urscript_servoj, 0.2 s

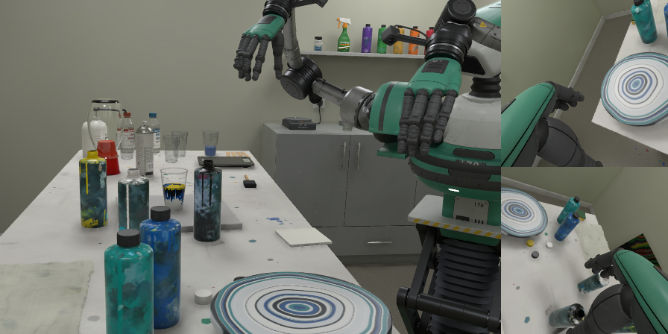R joints 48 108 4 107 110 -92 17, 344 -411 394, 0 0 -100, 100 1 0, 96, tips 15 -12 123, 21 106 124, 4 106 125, -13 107 122, -28 104 102. L joints 112 17 -74 86 70 -98 65, 528 -20 308, 0 0 -100, -100 0 0, 96, tips 15 12 123, 21 -106 124, 4 -106 125, -13 -107 122, -28 -104 102. Torso joints 267. Camera 1379 197 433, -83 -52 -20, -53 85 3
servoj([0.8313, 1.8898, 0.0612, 1.8666, 1.9257, -1.6141, 0.2926]) # right
rq_move(0) # right
set_thumb([0.015, -0.012, 0.123]) # right
set_index([0.021, 0.106, 0.124]) # right
set_middle([0.004, 0.106, 0.125]) # right
set_ring([-0.013, 0.107, 0.122]) # right
set_little([-0.028, 0.104, 0.102]) # right
servoj([1.9624, 0.2930, -1.2932, 1.4923, 1.2177, -1.7054, 1.1286]) # left
rq_move(0) # left
set_thumb([0.015, 0.012, 0.123]) # left
set_index([0.021, -0.106, 0.124]) # left
set_middle([0.004, -0.106, 0.125]) # left
set_ring([-0.013, -0.107, 0.122]) # left
set_little([-0.028, -0.104, 0.102]) # left
set_torso([0.267])

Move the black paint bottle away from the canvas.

servoj([1.0840, 1.8499, -0.2237, 1.9267, 1.8984, -1.5844, 0.2325]) # right
set_thumb([0.015, -0.011, 0.123]) # right
set_index([0.021, 0.105, 0.124]) # right
set_middle([0.004, 0.105, 0.125]) # right
set_ring([-0.013, 0.106, 0.122]) # right
